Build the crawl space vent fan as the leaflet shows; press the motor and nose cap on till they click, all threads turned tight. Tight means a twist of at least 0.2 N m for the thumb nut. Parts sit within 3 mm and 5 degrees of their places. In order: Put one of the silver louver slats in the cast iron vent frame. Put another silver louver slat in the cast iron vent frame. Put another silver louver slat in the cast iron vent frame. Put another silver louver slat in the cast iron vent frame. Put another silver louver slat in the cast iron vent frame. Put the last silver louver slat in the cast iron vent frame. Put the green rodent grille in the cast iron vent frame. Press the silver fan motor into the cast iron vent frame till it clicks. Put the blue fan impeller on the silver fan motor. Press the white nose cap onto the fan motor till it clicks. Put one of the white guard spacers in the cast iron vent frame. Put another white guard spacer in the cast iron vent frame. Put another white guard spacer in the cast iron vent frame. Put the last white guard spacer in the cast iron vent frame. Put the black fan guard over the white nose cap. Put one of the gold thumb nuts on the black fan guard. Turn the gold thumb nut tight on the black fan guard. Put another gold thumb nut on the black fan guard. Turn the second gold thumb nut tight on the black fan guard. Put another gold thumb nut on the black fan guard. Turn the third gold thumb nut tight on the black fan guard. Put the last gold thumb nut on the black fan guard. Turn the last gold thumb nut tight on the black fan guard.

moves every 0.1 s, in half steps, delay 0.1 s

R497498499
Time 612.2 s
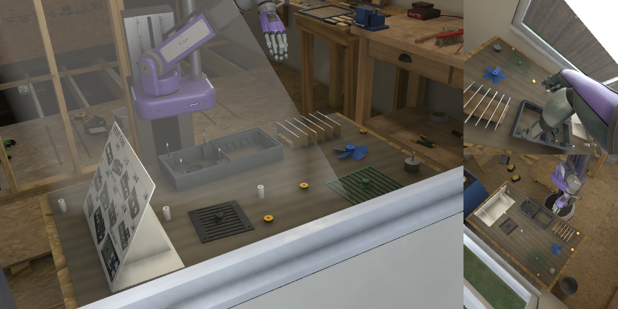C528 R530628666500600500527500404093t515490622i521603619m504605623r487605619l472601598e500592701

R497494499
R498484501e503486501
R498470501e503472501
R498456501e502458499
R497448499e502450499
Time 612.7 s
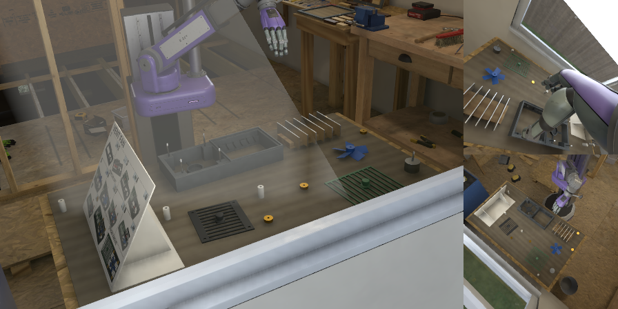C528 R530624666500600500527500404093t515490622i521603619m504605623r487605619l472601598e500588701

R497444499e500446500
R496452500e503456501
R496456502e501458502
R498454501e502456499
R498454501e502456499
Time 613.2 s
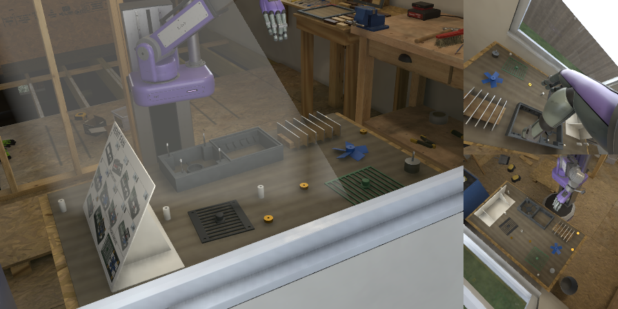C528 R530610666500600500527500404093t515490622i521603619m504605623r487605619l472601598e500575701

R497454499e502456499
R497452499e502454499
R497456499e503458501
R498466501e500466500
R498482501e501482502
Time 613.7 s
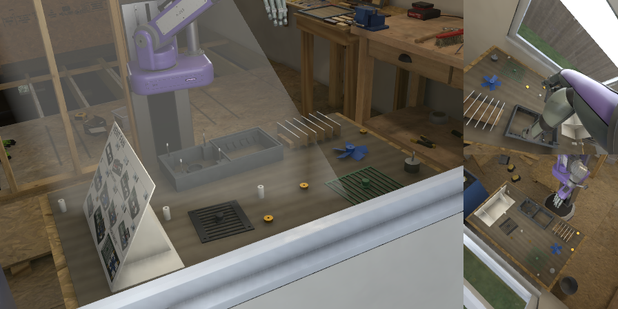C528 R530599666500600500527500404093t515490622i521603619m504605623r487605619l472601598e500563701

hold
hold
R496496500
hold
hold
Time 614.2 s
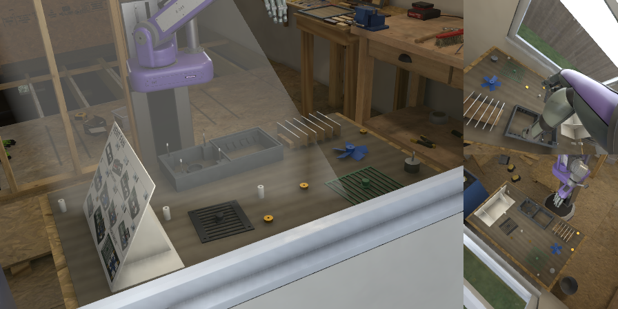C528 R530597666500600500527500404093t515490622i521603619m504605623r487605619l472601598e500561701

R477504484504504498500t500503500i500497501m500497500r500497500l500498501
R450512466507510497500t500507500i500494502m500493500r500493500l500495503
R423520446512514497500t500510500i500491503m500490500r500490500l500493504
R404526435513518496500t500511500i500490503m500489500r500489500l500494503
R397530430513520496500t500511500i500489502m500489500r500489500l501493503
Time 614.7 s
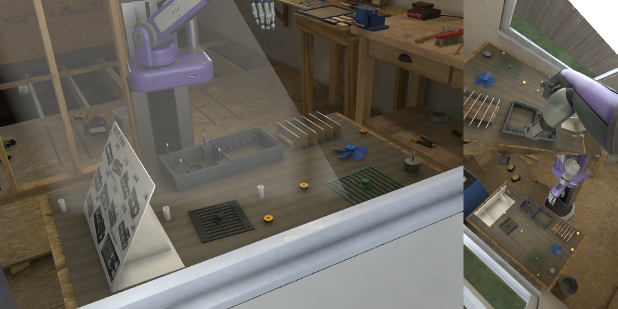C528 R519601657502600507519506402084t515498622i521596621m504597623r488597620l472596601e493562695

R394530427513522496500t500511500i500489501m500489500r500489500l501492503
R394528427514522498500t500510500i500489501m500488500r500489500l501491503
R395528429514520498500t500508500i500490500m500488500r500489500l500491503
R395530429513520496500t500506500i500489500m500488500r500489500l500491502
R395530429513522496500t500505500i500489500m500489500r500489500l500492502
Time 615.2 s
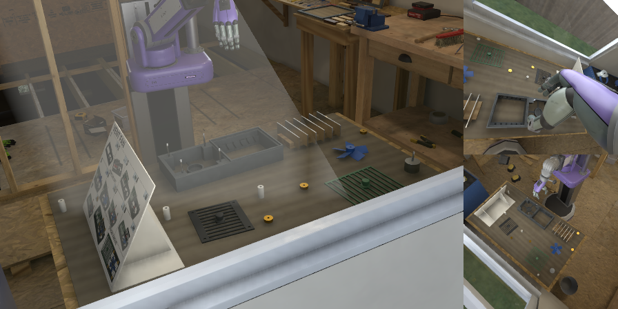C528 R491610638509598520501520402052t515513622i521580623m504580623r488580620l472584606e471567675

R395528429513522496500t500506500i500489500m500489500r500489500l500491502
R394528427513520496500t500507500i500492500m500495500r500494500l500492501
R394530427512520497500t500508500i500495500m500494500r500494500
R395530429511520495500t500508500i500496500l500495500
R395530430512520492500i500498500l500495500
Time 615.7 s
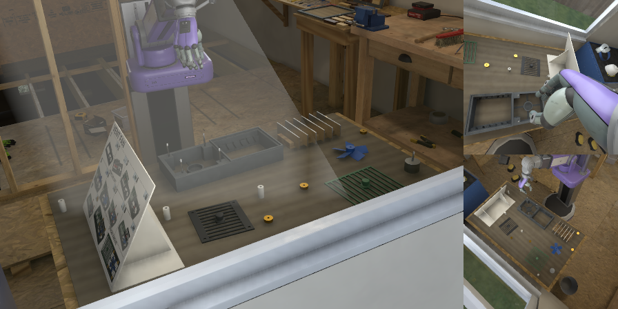C528 R463618618519593530483533407030t515522622i521567623m504567623r488568620l472572608e449573653

R393530430512520492500t500505500
R393530430510522493500t500502500i500499500
R395530430510522493500t500508498i500496499m500498499
R395530430509520491500t500503500i499500500m500500499
R395530430509520491500t500502500i500501500m500501500
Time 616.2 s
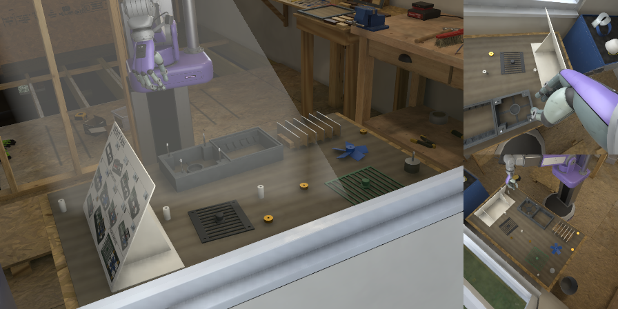C528 R436627599534587536470546416019t515530622i521563623m504564623r488566620l472568608e424579632

R393530430508522489500m500501500
R396530432508520489500
R396532432508520489500
R395532430508522489500
R394532431508522489500
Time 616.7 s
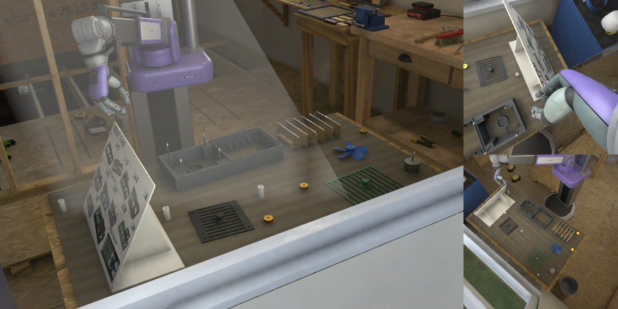C528 R408635580550579536461557428020t515530622i521565623m504565622r488566620l472568608e397586610

R397530434509520491500
R407528440509518491500
R421530451507516492500
R448534470503510496500
R478538486499506498500
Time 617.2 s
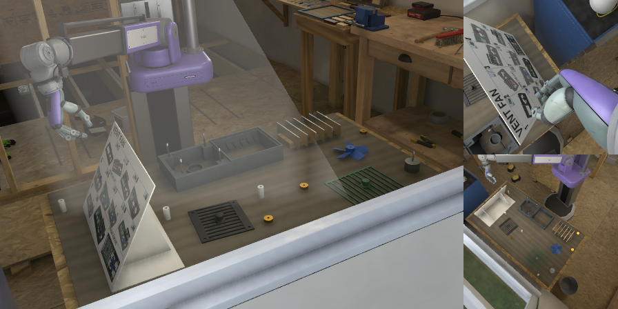C528 R384644563562571533455567441020t515530622i521565623m504565622r488566620l472568608e371594591

R495530498500502500500
R501520502
R502510504
R501504502
hold
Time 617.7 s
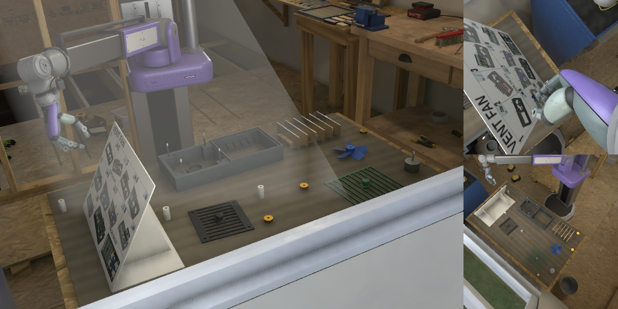C528 R383650562563571532455567441020t515530622i521565623m504565622r488566620l472568608e368600589

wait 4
R500496504
hold
hold
hold
R501476502t500503500i500497500m500498501r500497500l500497500
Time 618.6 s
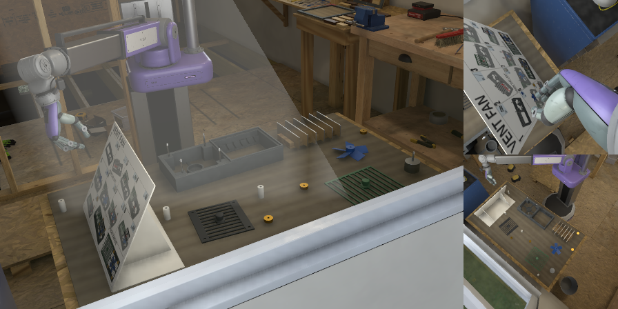C528 R383650562563571532455567441020t515530622i521565623m504565622r488566620l472568608e368600589

R501454502t500506498m500499500
R499434503t502519493i499490498m500496499
R499426503t500501500i500499500m500498500
R499432503t501507498i500496499m500497499
R501452502t499491504i501504501m500500501
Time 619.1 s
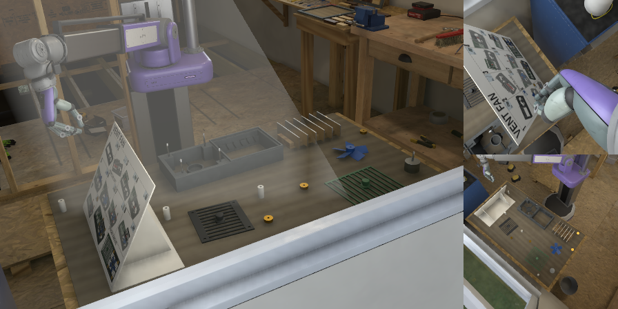C528 R382638562563571532455567441003t516542618i521558622m504562622r488563620l472565608e368589589

R501474502t499494502
hold
Ri500501500
hold
hold
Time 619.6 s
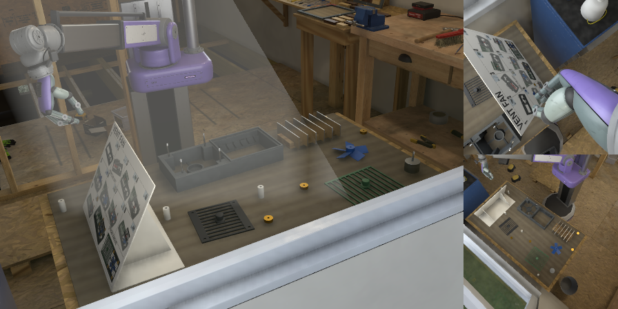C528 R383631562563571532455567441013t515534622i521562623m504562623r488563620l472565608e368584589

Rt500495501i500507501m500502500r500499499
Rt500482503i501520501m500513502r500492496l501496499
Rt500468502i502533499m501529502r502479483l505483493
Rt500464499i502534496m502532501r503473470l509473479
Rt500472497i502524495m502531498r504478465l508474469
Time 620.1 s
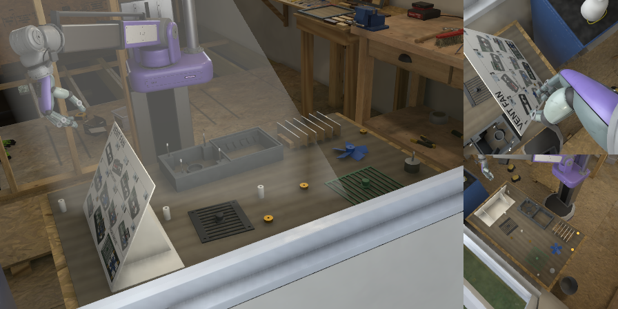C528 R383631562563571532455567441043t515518625i522580624m504574625r487554615l474559606e368584589

Rt500484497l505486473
Rt501493499r500497491l503494484
Rr500499497l502499495
Rt500499500r500499497l502499498 B500501500
Rr500499497l501499498 B499507500
